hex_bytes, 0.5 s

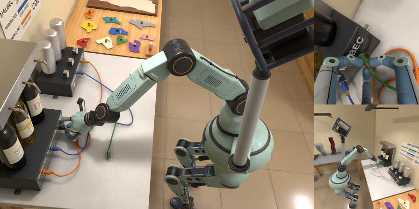R -278 1010 716, -74 65 13, 66 75 2, 15, tips 0 -16 132, 14 7 132, -13 7 132. Base. Camera 1831, 9 75 66, 99 -12 0

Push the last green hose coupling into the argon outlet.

8008117E2800800800D7880080D7FC800800800800800800800800800
